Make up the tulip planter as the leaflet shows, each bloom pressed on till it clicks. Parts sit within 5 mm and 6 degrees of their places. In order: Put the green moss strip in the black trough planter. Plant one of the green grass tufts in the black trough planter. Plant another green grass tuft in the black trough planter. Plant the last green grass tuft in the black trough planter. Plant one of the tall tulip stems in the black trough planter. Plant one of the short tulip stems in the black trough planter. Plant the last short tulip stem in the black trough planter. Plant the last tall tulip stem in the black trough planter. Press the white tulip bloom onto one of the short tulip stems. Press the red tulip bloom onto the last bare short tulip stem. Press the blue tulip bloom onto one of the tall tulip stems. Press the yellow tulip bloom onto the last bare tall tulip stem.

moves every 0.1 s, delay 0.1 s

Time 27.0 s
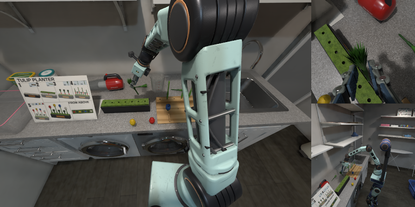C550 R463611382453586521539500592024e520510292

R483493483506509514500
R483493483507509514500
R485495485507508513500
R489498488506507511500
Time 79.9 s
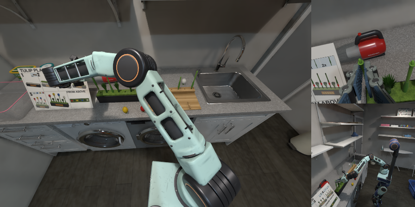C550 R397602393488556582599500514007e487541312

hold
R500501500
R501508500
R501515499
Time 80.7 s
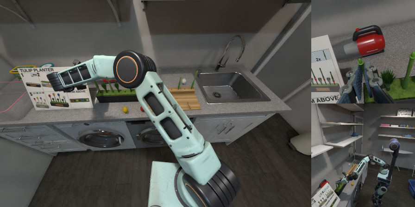C550 R397609393488556582599500514007e486543313

R500511500
R500512500
R500515500
R500518500
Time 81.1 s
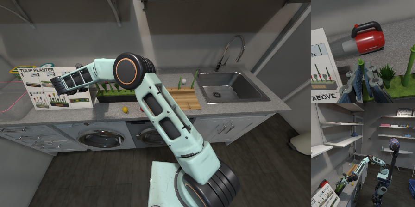C550 R397614393488556582599500514007e485545314

R500518500
R500516500
R499509500
hold
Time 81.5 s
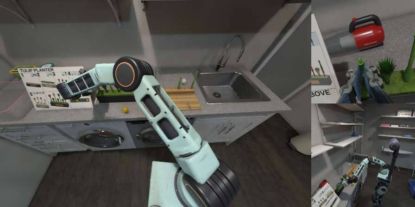C550 R397621393488556582599500514007e484548315

R500502499
hold
R500502500499500500515
R500502500499500500506
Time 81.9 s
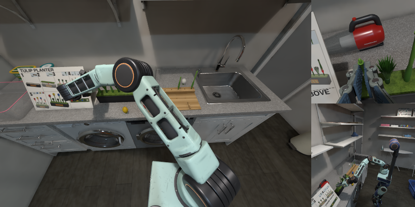C550 R397621393488555582599500514007e484548315

hold
hold
hold
hold
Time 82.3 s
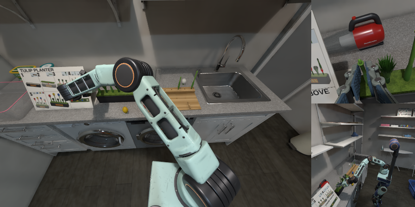C550 R397621393488556582599500514013e484548315

R501493491
R503487481500500500523e507487496
R505482475
R509482475
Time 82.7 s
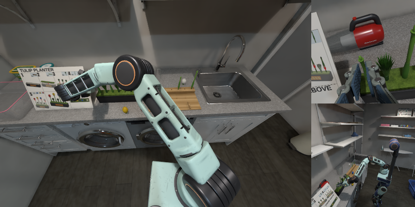C550 R398618387488556582599500514015e486543313

R518484480
R529489489499502500500
R542494498499503499500
R550498504499503499500
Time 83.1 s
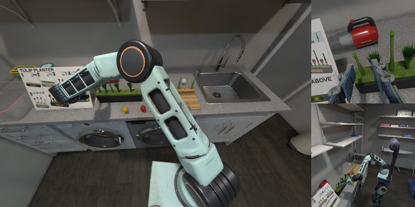C550 R408611380489556582599500513036e495532310

R553498505499503500500
R555498505499503500500
R553498504499503499500
R553498505499504499500
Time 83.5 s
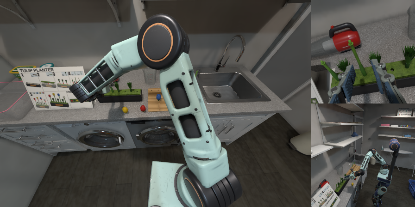C550 R431611381492557582600501510036e510521306

R554499506
R554500507500503499500
R554501508500503499500
R553502508499503500500e525488487
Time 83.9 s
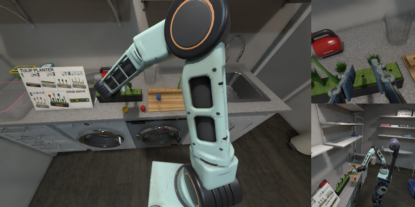C550 R454610383495557582600500506036e522513299

R552503509499503500500
R553504510500503500500
R551505510500503500500
R553505510500503499500
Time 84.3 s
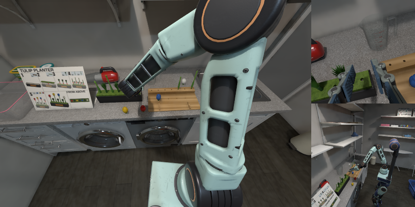C550 R478612387498557582600501502036e531509293

R552505511500503499500
R553506512500503500500
R552507512500502500500
R552507511500502500500
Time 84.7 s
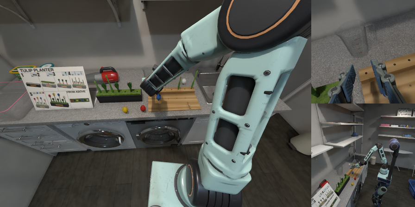C550 R501614392501557582600500498036e538508290

R551506511500503500500
R552506511
R552506512500502500500
R551507511501502500500
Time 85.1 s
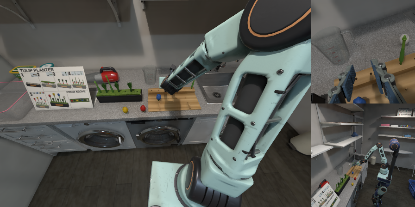C550 R524617397504557582600500495036e547509290

R547506510501502499500
R542505510501502499500
R530504507500502500500
R520502505
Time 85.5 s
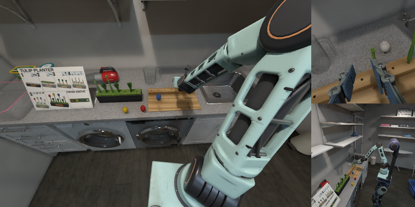C550 R545620401507556583600500492036e556511291

R510501502
hold
hold
hold
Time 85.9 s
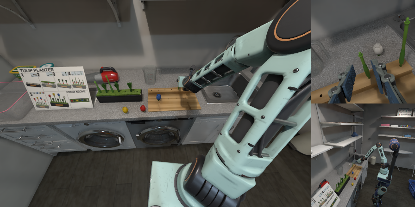C550 R548620402507556582600500492036e558512291

R500504507500500500492
R500508513
R500510516
R500509515
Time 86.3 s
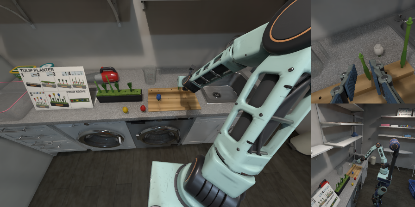C550 R548622405507556582600500492028e560515296

R501507512
R501507511
R500506509
R500505507
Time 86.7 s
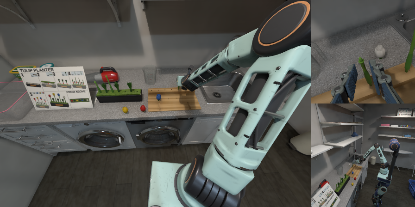C550 R548626411507556582600500492028e561518301

R501503504
hold
hold
R499500500501500500472
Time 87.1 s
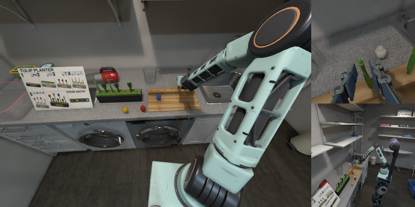C550 R548627412507556582600500492028e562519302

hold
R500500500
hold
hold
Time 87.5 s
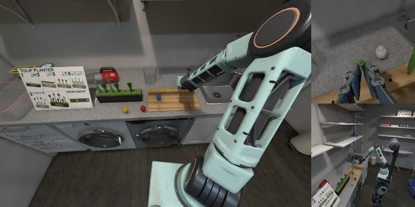C550 R548627412507556583600500492007e562519302

hold
R500498500
R500492500
R500486500
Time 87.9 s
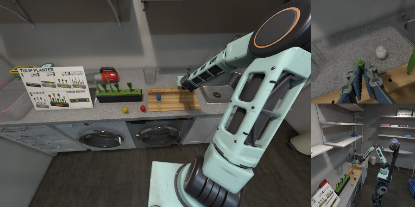C550 R548626412507556583600500492007e561518301

R500481500
R500478500
R500482500
R500488500
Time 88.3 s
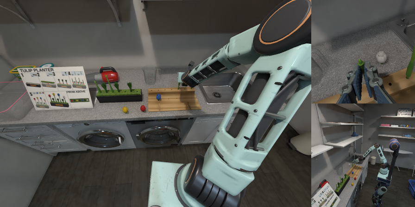C550 R548618412507556583600500492007e558514296

R500494500
hold
hold
hold
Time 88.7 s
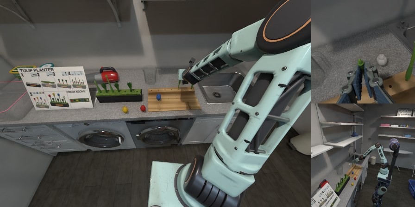C550 R548615412507556583600500492007e557513295

R490497498500497500500
R477493497500493500500
R464488495500489500500
R455486494499486500500
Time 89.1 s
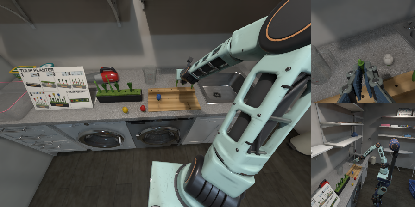C550 R539612411499556583600500501007e556512293

R451484493500485500500
R450483493500484500500
R450484493500484500500
R451484493500485500500
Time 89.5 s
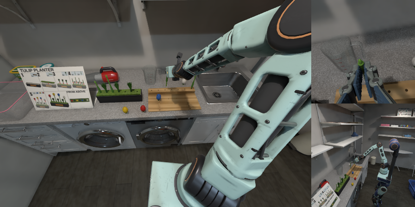C550 R517605408480556580597500524007e555510289

R450484493500485501500
R450484493500484501500
R451484494500484500500
R450484493500484500500
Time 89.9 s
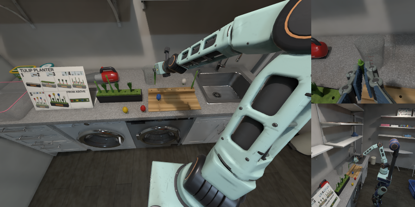C550 R492597405460556572587500549007e556510289

R451487492500485501500
R454489493501486501500
R460493495501487501500
R468499495500490500500
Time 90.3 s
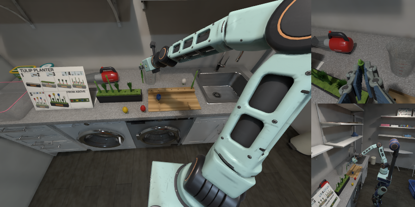C550 R475593403447556564577500564007e557513294

R480511497500493500500
R489522498
R496523500500498501500
R499518500
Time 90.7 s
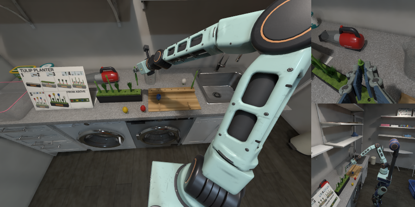C550 R469600402443556560573500569007e558517301

R500509499
hold
hold
hold
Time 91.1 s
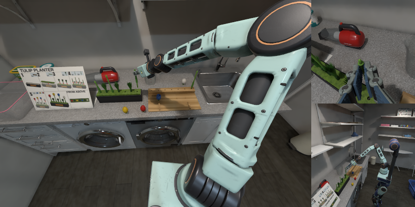C550 R469603402443556560572500569007e559519303

R499503495
R498507490
R497508489
R498508491
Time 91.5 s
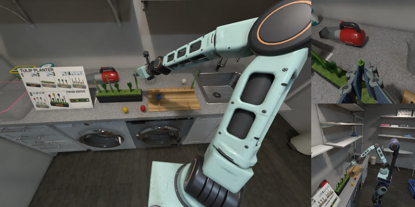C550 R468605398443556560572500569007e559518303

R499509495
R500509498
R500509500e499503505
R500509500e498503505
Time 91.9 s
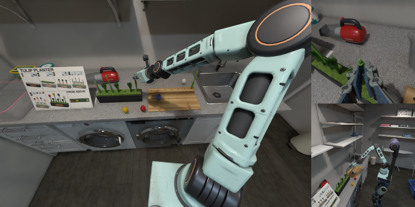C550 R468609397443556560572500569007e559520304

R499511500e499505506
R500512500e500506507
R500515500e502508509
R500518500e502510512
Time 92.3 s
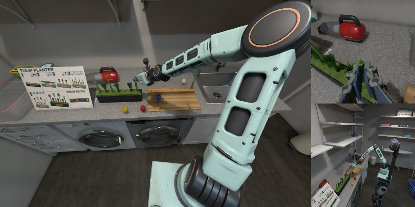C550 R468614397443556560572500569007e559522308

R500518500e501510511
R500515500e501508509
R500508500e500505505
Re500501502
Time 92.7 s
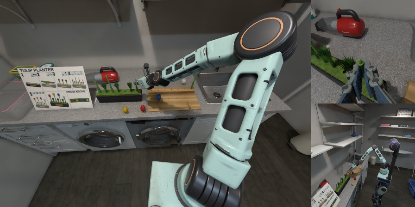C550 R467620397443556560572500569007e560526311

hold
hold
R500501500500500500515
R500501500500500500506
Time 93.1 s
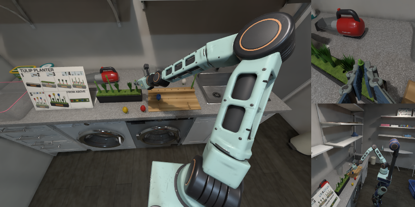C550 R467621397443555560572500569007e560526312

R500501500
hold
hold
hold
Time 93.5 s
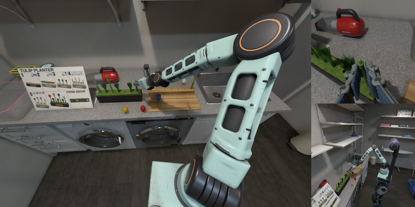C550 R467621397443556560572500569013e560526312

hold
hold
hold
hold
